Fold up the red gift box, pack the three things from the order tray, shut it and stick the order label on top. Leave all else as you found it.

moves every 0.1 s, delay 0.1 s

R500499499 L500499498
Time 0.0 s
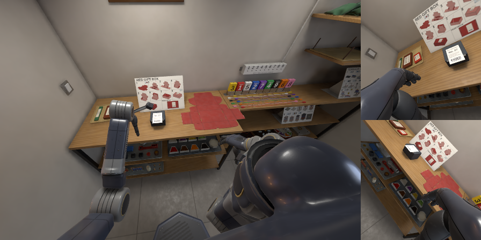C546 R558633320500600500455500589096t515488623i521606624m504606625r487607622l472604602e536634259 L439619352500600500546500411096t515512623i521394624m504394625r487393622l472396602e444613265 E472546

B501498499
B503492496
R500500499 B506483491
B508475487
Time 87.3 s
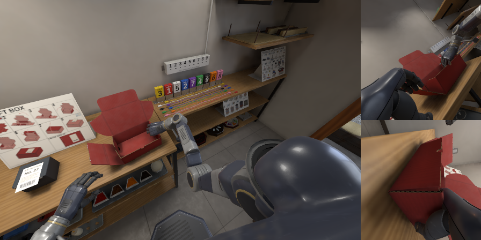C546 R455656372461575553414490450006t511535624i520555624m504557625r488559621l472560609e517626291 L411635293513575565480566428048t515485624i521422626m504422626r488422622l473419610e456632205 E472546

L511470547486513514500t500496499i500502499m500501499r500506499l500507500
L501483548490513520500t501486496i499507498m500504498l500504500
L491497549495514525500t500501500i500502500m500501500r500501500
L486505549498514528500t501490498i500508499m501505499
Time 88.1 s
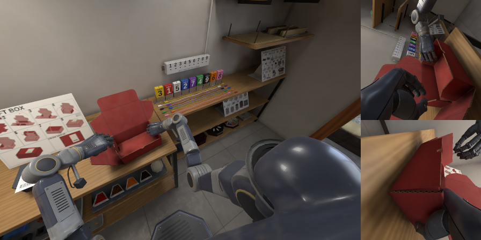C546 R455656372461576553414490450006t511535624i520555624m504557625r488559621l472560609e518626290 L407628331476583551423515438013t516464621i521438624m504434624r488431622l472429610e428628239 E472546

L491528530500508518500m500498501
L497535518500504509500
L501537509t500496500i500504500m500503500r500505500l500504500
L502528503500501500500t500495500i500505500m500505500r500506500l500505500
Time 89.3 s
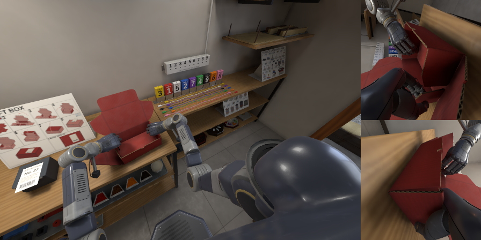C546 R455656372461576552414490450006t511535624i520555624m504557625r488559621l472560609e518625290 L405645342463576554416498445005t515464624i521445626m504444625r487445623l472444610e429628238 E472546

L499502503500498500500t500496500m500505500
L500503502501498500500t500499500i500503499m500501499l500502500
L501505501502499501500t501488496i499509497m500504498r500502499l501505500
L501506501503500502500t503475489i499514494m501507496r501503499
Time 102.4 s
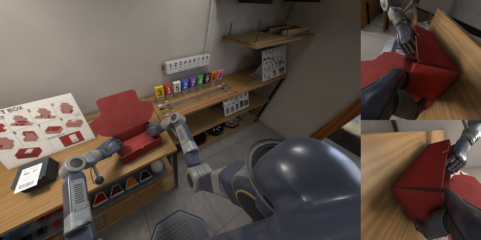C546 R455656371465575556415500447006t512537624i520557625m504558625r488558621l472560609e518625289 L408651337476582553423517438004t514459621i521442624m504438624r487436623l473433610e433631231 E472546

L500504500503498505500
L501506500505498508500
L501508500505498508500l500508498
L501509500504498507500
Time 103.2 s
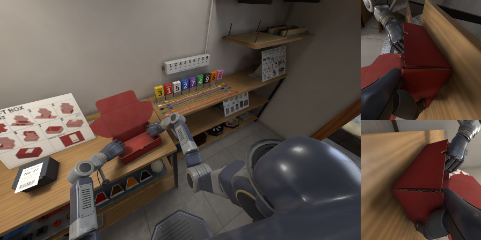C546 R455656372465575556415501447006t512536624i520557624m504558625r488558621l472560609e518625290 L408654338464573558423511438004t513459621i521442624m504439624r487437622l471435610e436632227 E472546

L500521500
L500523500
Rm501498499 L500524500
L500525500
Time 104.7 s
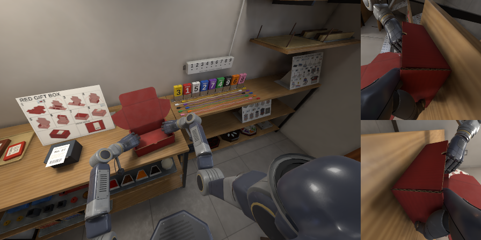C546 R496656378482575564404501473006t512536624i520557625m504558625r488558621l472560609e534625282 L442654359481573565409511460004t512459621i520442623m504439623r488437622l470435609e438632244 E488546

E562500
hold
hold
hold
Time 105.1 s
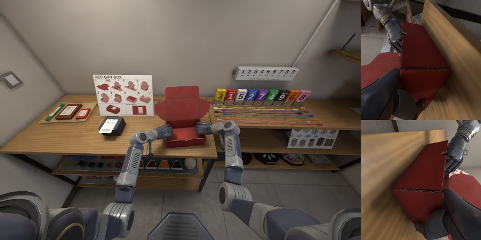C546 R536656373500575566400501499006t512536624i520557624m504558625r488558621l472560609e547625271 L479654369498573568402511486004t512459621i520442623m504439623r488437622l470435609e445632259 E504546

hold
hold
hold
R499504498 L500514500
R498498498 L498505499l502503499
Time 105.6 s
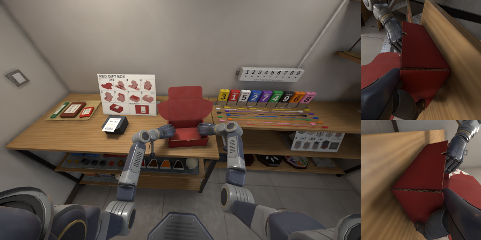C546 R538656373500575566400501500006t512536624i520557625m504558625r488558621l472560609e548625270 L480654369499574567401511487004t512459621i520442623m504439623r488437622l470435609e445632260 E504546

R489497498502499501500 L490503495500502500500
R479497496502501501500t502510497i500498499 L480504489
R474498494t502511496 L475504484501502500500
R474499495501502500500 L474504484500503500500
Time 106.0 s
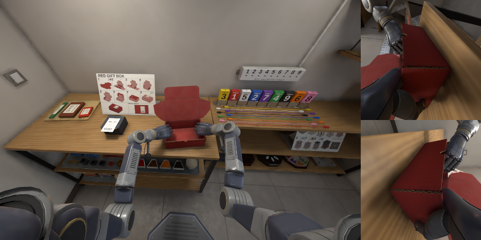C546 R530654370500575566400500501006t513536624i521556624m504558625r488559621l472560609e546627265 L473654364500574568401510489004t513459621i520441623m504439624r488438622l471436609e444633255 E504546

R475500497501502500500 L474504487500503500500
R476501498501502500500t502511497 L474505491500503500500t505477490l500500501
R477501498501503500500e491502494 L473505495500504499500
R477501498 L472505499500505499500r500503499l501501500
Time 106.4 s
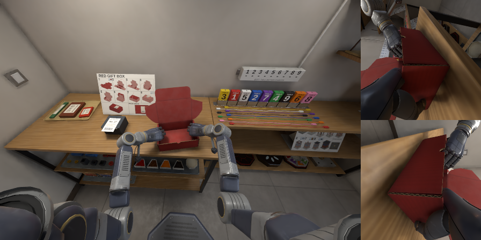C546 R519654369502574567400500503006t513537624i521557624m504558625r488560621l472561609e542628263 L462654362501574567401509491004t513459621i520441624m504440623r488439622l472437609e443633254 E504546

R476502499500503500500 L472505504500505499500i500512495l501503499
R477502499500504500500 L473505508t504477489
R477502498 L474505512500504498500l500501500
R477500498501503501500 L476505514500505499500
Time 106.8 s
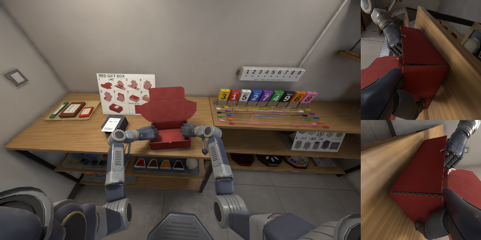C546 R509654369505575566400501507006t513537624i521557624m504558625r488560621l472560609e540628261 L451654366504574567401509495004t513459621i520441624m504439624r488438622l472437609e441631261 E504546

R475500498501503501500 L476504515501504499500
R476500497500502501500t502510497 L478504514500503499500
R484499497t502511496 L486504509
Rt501512496
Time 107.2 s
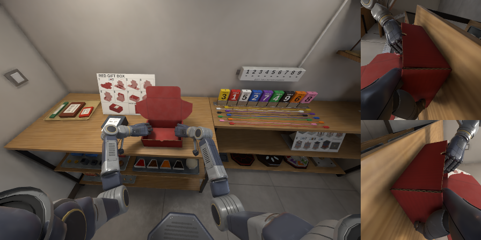C546 R501654368508575566401501512006t513536624i521556624m504557625r488558621l472560609e538628261 L443654371507574567400510500004t512459621i520441623m504439624r488437622l472436610e437628269 E504546

Rm500499500
hold
L500499499500500500500
hold
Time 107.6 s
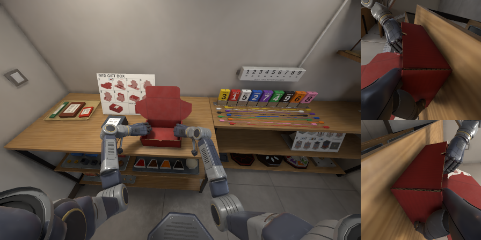C546 R500654368508575566401500512006t513536624i521557624m504558625r488558621l472560609e538628260 L442654371507574567400510500004t512459621i520441623m504439624r488437622l472436610e437628270 E504546

hold
hold
L502500499
Rt500508498i500499500 L502501499t503485494i500508498m500503499r500504499
Rt500502500m500499500 L502503499t501496499i500502500m500501500r500501500l500501500
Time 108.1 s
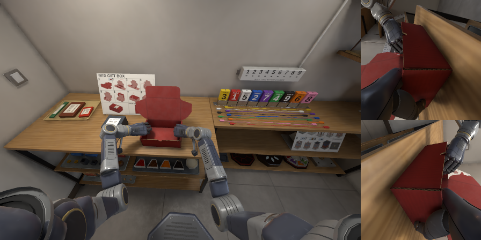C546 R500654368508575566401500511006t513536624i521557624m504558625r488558621l472560609e538628260 L443654371507574567400509500004t512459621i520441624m504439624r488437622l472436610e437628269 E504546

Rt500499500i500501500m500501500r500501500l500501500 L502504499500499499500t500501500i500499500m500499500r500499500l500499500
Rt500498500i500503500m500503500r500503500l500503500 Lt500502500i500497500m500497500r500497500l500497500
R501499499t500497499i500504500m500505500r500505500l500504500 Lt500503500i500496500m500496500r500496500l500497500
Rt500495499i500506500m500507500r500506500l500507500 Lt501507500i500494500m500494500r500493500l500493500
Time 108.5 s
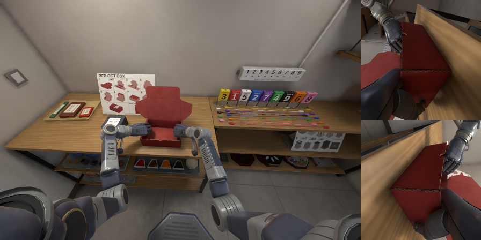C546 R500654368507575566401500511012t513533624i521559624m504560625r488561621l472562609e538628260 L443654371507574567401510499010t511463622i520438624m504436624r487434622l472433610e437628269 E504546

Rt501490500i500510501m500510500r500509500l500510500 Lt502513502i500494501m500495501l500493500
Lt503511502i500494501m500496501r500496499
Rr500505501l500505500 Lt502508502r500499499l500498500
Rt501498500i500502500 Li500497501
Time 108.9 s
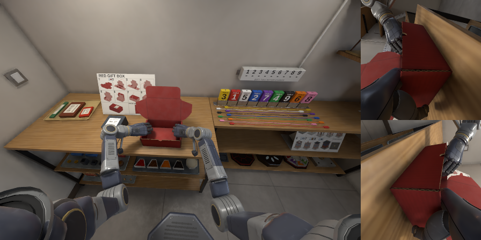C546 R500654368507574566401500511031t514524624i521569625m504570625r488570621l472572609e538628260 L443654371507574567401511499029t514475624i520431625m504431625r487429622l472426610e437628270 E504546

Ri500501500 Ll500501500
Lt501501500m500499500
Ri500501500
L500501499
R501499500
R501498500 L501500499
R500497499 L501499499
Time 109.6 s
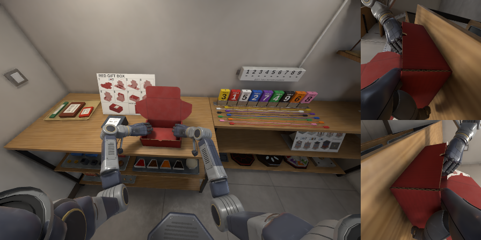C546 R500654368507574566401500511032t515523624i521570625m504570625r488571622l473572609e538628260 L443654371507574567401510499032t515477624i521430626m504430625r487429621l473427610e437628269 E504546

R500495499 L501497499
R500489499500500501500 L500490500500500500500
R501476499498500505500 L500475501497501498500
R502465500496501509500 L500463502495502496500
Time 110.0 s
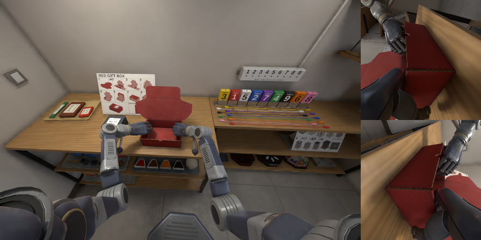C546 R500649368504575565401497511032t515523624i521570625m504570625r488571622l473572609e538627261 L443649372509575565401512500032t515477624i521430626m504430625r487429621l473427610e436627271 E504546

R503461500495501511500 L499459502494503496500
R504462497494502511500 L496460499493500494500
R511466490492508512500 L486465491490492491500
R520470483491514513500 L477470483488485489500
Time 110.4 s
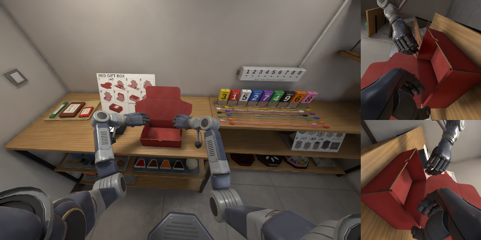C546 R502633366495581558403481518032t515523624i521570625m504570625r488571622l473572609e538625265 L440633370514581557402521495032t515477624i521430626m504430625r487429621l473427610e433623278 E504546

R524474478490517514500 L472473479487482488500
R527477476489519513500t500498500i500502500m500502500r500502500l500502500 L471476479487480488500t500506500i500494499m500494500r500494500l500494500
R531481476489520512500 L471481482489479489500t500515500i500486499m500486500r500487500l500485500
R536484477491520512500l500502500 L471487485492478490500t500522500i500478500m500482501r500482501l500479498
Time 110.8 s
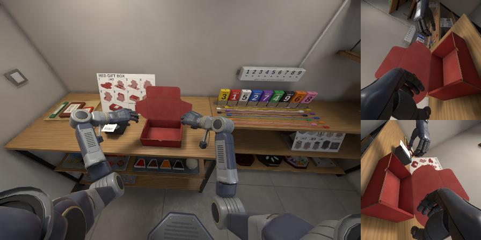C546 R514623356492588547418468547035t515522624i521572625m504572625r488572622l473574609e539628259 L427623362514588545414533462044t515482624i521424625m504424625r487423622l472420610e431623277 E504546

R544489479494520510500 L472494488495476491500t500525500i500475500m500478501r500479501l500479494
R550493481495520507500e505506483 L472498490497475492500t500520499i500479499m500478500r500479500
R552495482496520506500 L473500492498474493500t500514498m500483499
R552496482497520506500 L473500493499474493500i500494499r500490499l499494497
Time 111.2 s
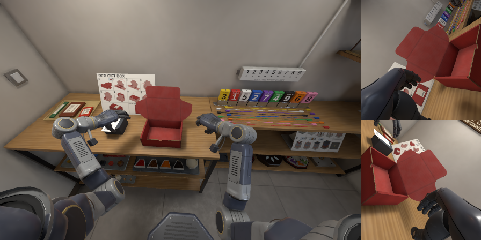C546 R534619347494590543440463571036t515522624i521572625m504572625r488572622l473575609e542631251 L414622358509589544439540432096t515509624i521396625m504397626r487398622l473400605e433626271 E504546

R552497483497520505500 L473500493499474493500
R552497483497520505500 L472500493499475494500
R552496482497519505500 L472500493499475494500
R552496482497519506500 L473500493499474494500
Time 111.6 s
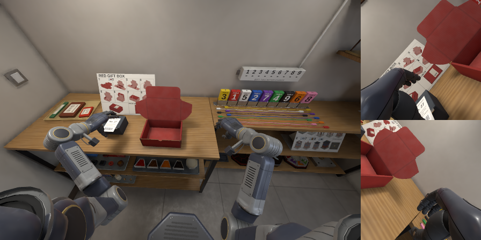C546 R557618339499592540468462587036t515522624i521572625m504572625r488572622l473575609e545632246 L401622356501590545474543414096t515512623i521395624m504394625r487393622l472396602e436629266 E504546

R552496483497520506500 L473500493499474494500
R552497483497520505500 L473500493499475493500
R551496482497520505500 L472500493498475493500
R544497484497517505500e499497516 L472500494498474494500
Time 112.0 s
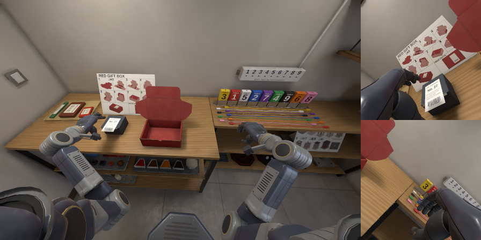C546 R579617332502593536499464593036t515522624i521572625m504572625r488572622l473575609e546632248 L389622353494591541513542410096t515512623i521395624m504394625r487393622l472396602e438630264 E504546

R526498491498510503500 L473500494499474494500
L473500493499474493500
L472500493498474493500
L471500494498474494500
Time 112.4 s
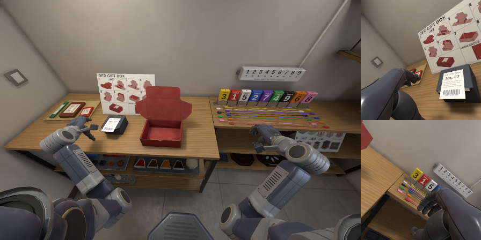C546 R586616329502594534508466594036t515522624i521572625m504572625r488572622l473575609e546631252 L376623350489593535551536422096t515512623i521395624m504394625r487393622l472396602e439629267 E504546

L471500494499474494500
L472500494499475493500
L472500493498475493500
L472499493498474494500
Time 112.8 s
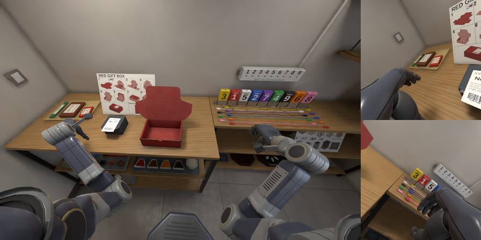C546 R586616329502594534508466594036t515522624i521572625m504572625r488572622l473575609e546631252 L363623348486595528580527447096t515512623i521395624m504394625r487393622l472396602e438626275 E504546

L472499494499474494500
L472500494499474494500
L471500493498474493500
L471500493498474493500
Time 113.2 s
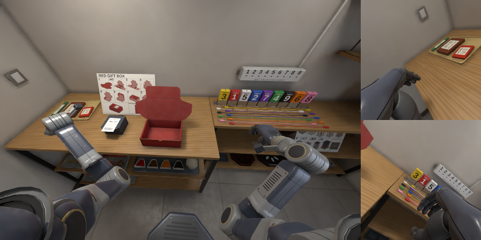C546 R586616329502594534508466594036t515522624i521572625m504572625r488572622l473575609e546631252 L351624345487597520597517482096t515512623i521395624m504394625r487393622l472396602e434619286 E504546

L471500493498474493500
L471500494499475494500
L471499493499475494500
L471499493498474493500
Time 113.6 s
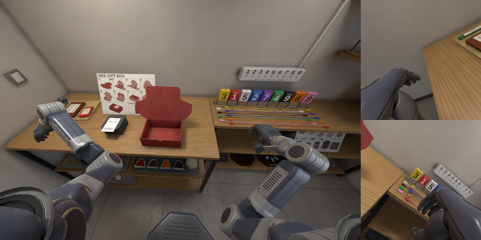C546 R586616329502594534508466594036t515522624i521572625m504572625r488572622l473575609e546631251 L338624343490599514598507520096t515512623i521395624m504394625r487393622l472396602e425607296 E504546

L471499493498474493500
L475499494499478495500
L486499496500488497500
L497499498500496499500
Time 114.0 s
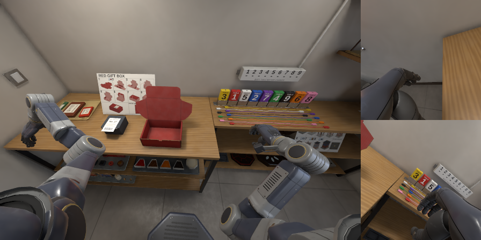C546 R586616329502594534508466594036t515522624i521572625m504572625r488572622l473575609e546631251 L328624341495599509587500549096t515512623i521395624m504394625r487393622l472396602e414593300 E504546

hold
hold
hold
hold
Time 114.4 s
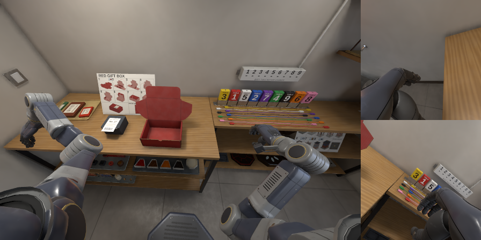C546 R586616329502594534508466594036t515522624i521572625m504572625r488572622l473575609e546631251 L328624341495599509587500549096t515512623i521395624m504394625r487393622l472396602e413593301 E504546

L501499498
R502500498 L501498497
hold
hold
hold
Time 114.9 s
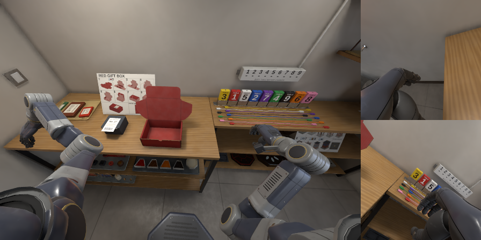C546 R586616329502594534508466594036t515522624i521572625m504572625r488572622l473575609e546631251 L328624340495599509587500549096t515512623i521395624m504394625r487393622l472396602e414593300 E504546

hold
B500501499
B499506496
R500499499 B498514492
B497522488
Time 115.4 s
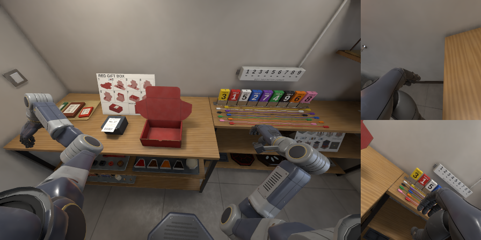C546 R586616329502594534508466594036t515522624i521572625m504572625r488572622l473575609e544631251 L327623340495599509587500549096t515512623i521395624m504394625r487393622l472396602e412593301 E504546

L497502499500500500500 B496529484
B495535480
L499500499 B494541476
B493547472
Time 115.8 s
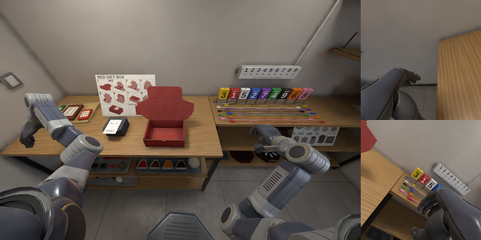C546 R586616329502594534508466594036t515522624i521572625m504572625r488572622l473575609e544631251 L328624340495599509587500549096t515512623i521395624m504394625r487393622l472396602e412593301 E504546

B493553469
B493557467
B492560466
B492563464
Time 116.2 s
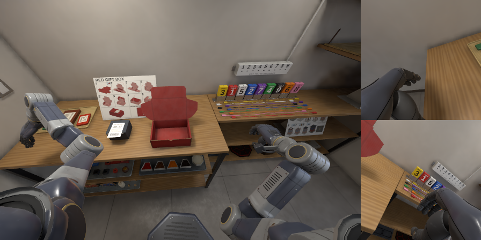C546 R586616329502594534508466594036t515522624i521572625m504572625r488572622l473575609e543631251 L328624340495599509587500549096t515512623i521395624m504394625r487393622l472396602e411593301 E504546

B492565462
B492566461
B492566462
B492566463
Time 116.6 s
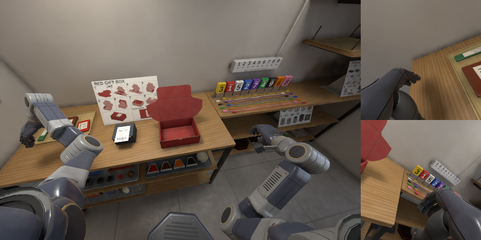C546 R586616329502594534508466594036t515522624i521572625m504572625r488572622l473575609e543631251 L328624340495599509587500549096t515512623i521395624m504394625r487393622l472396602e411593302 E504546

B492564463
B492561464
B492557467
B493553469
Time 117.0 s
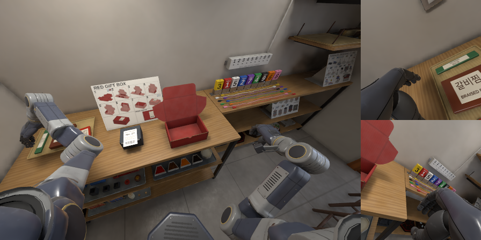C546 R586616329503594534508466594036t515522624i521572625m504572625r488572622l473575609e544631251 L328624340495599509587500549096t515512623i521395624m504394625r487393622l472396602e412593301 E504546

B494548472
B494543475
B495536479
B496530483
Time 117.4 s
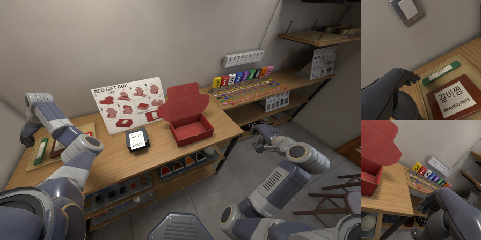C546 R586616329503594534508466594036t515522624i521572625m504572625r488572622l473575609e545631251 L328624340495599509587500549096t515512623i521395624m504394625r487393622l472396602e413593301 E504546

B497523487
B497515491
B499507495
hold
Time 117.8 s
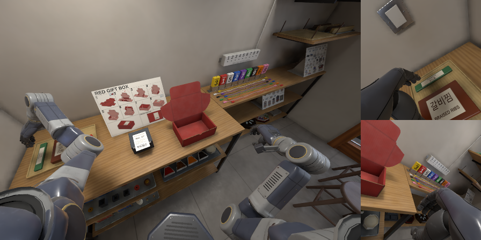C546 R587616329503594534508466594036t515522624i521572625m504572625r488572622l473575609e547631252 L328624340495599509587500549096t515512623i521395624m504394625r487393622l472396602e415593301 E504546

hold
hold
hold
hold
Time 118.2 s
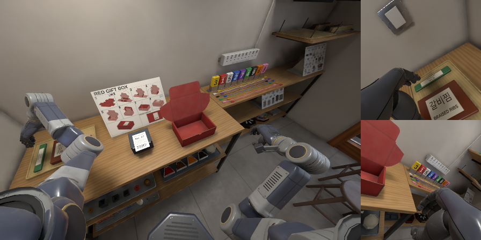C546 R586616329502594534508466594036t515522624i521572625m504572625r488572622l473575609e546631251 L328624340495599509587500549096t515512623i521395624m504394625r487393622l472396602e413593300 E504546

hold
Lt500501500i500497499
Lt500508497i500490495m500495497r500498499l500499499
R502500499 Lt498514492i500485491m500488493r500492495l500494496
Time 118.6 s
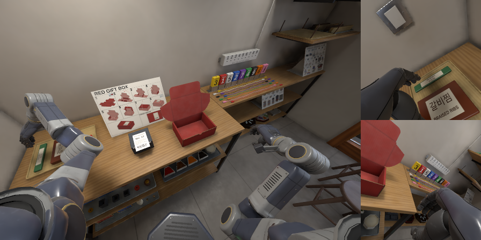C546 R586616329503594534508466594036t515522624i521572625m504572625r488572622l473575609e546631252 L328624340495599509587500549096t515513623i521393624m504393625r487393622l472396602e414593300 E504546

Lt500519488i500480485m500480487r500483489l499489492
L501499499t499516487i500484487m500485489r500481487l498481484
Lt501510491i500489491m500490492r500488490
Lt501505495i500496496m500494495r500493494l499492492
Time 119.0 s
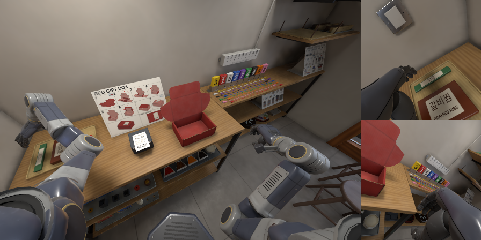C546 R586616329502594534508466594036t515522624i521572625m504572625r488572622l473575609e546631252 L328624340495599509587500549096t514533610i521373610m504375612r487375610l471382592e414593300 E504546

Lt501502498r500496496l499496495
Lt500499500i500502501m500499500r500499499l500498498
L502511500t500492507i500511509m500511509r500510508l502510509
L503529502t500488509m500513510r500512510l502510510
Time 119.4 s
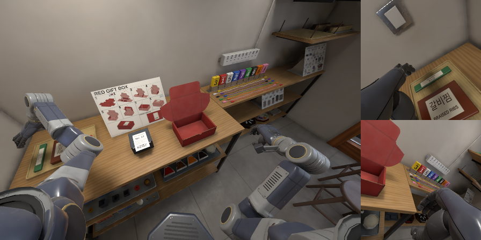C546 R586616329502594534508466594036t515522624i521572625m504572625r488572622l473575609e546631252 L328624340495599509587500549096t515535607i521372608m504371610r487371606l470378587e414594300 E504546

L503539502500501500500t500489508i500512509m500513509r500512509
L502537500t500492506i500505504m500506504r500505504
L501524499t500495503i500504503m500503502r500503502
L501509499t500500501i500501500
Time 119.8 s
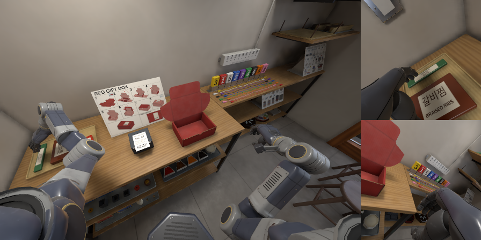C546 R586616329502594534508466594036t515522624i521572625m504572625r488572622l473575609e546631252 L329640341495599509588500548096t515523617i521384618m504385620r487384616l472387596e415598298 E504546

Lt500501499i500506503m500504501
Lt500504497i501501500m500501500
Lt500499500m500499500
Lt500492503i500502501m500501500
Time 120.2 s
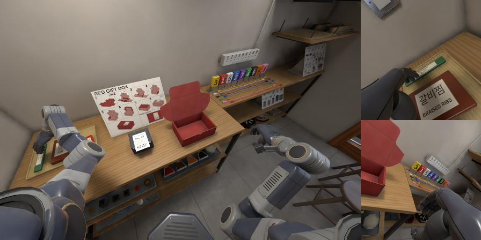C546 R586616329502594534508466594036t515522624i521572625m504572625r488572622l473575609e546631252 L329641341495599509588500548096t515524617i521388620m504387621r487385617l472388596e414598298 E504546

L500502499t500498501i500499500m500499500
L496513499500499500500t500497501i500501500m500501500
L493524500t500502499i500498499m500499500
L493525500m500499500
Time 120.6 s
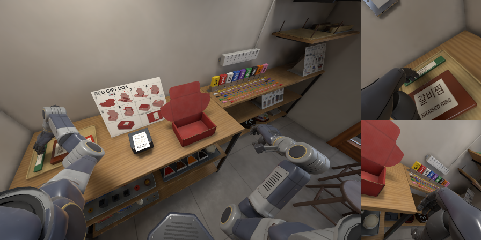C546 R586616329502594534508466594036t515522624i521572625m504572625r488572622l473575609e546631252 L327645341495599509587500549096t515519619i521388620m504386621r487385617l472388596e412597297 E504546

L496521500
L499517499
L501513498
L502507499
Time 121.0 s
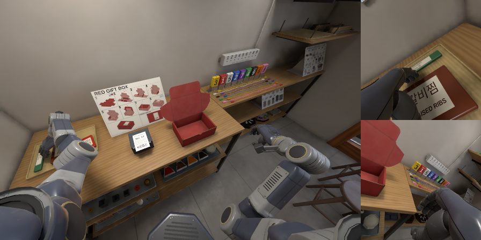C546 R586616329502594534508466594036t515522624i521572625m504572625r488572622l473575609e546631252 L326655342495599509587500549096t515520618i521386619m504386621r487385617l472388596e409596296 E504546

hold
hold
Lt500496503i500504503m500505503r500506503l500504503
hold
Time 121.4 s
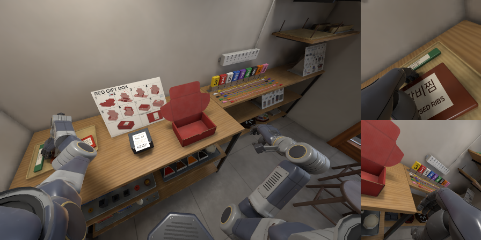C546 R586616329502594534508466594036t515522624i521572625m504572625r488572622l473575609e546631252 L326656342495599509587500549096t515520619i521386620m504386621r487386618l472388597e409596296 E504546

Lt500497502i500506503m500506503r500505503
L501499498t500501499i500508503m500506502r500504502l500507505
Li500506503m500505502r500504502
Li500499500m500505501r500505501
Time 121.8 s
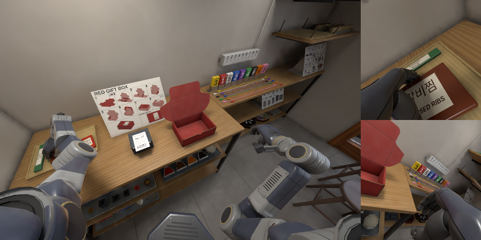C546 R586616329502594534508466594036t515522624i521572625m504572625r488572622l473575609e546631252 L325656342495599509587500549096t515520619i521393623m504394625r487393621l472396602e409596296 E504546

Li500499499m500506500
Lr500505500l500501501
Lt500494502i500504501m500501500l500502501
Lt500485505i500508503m500502501
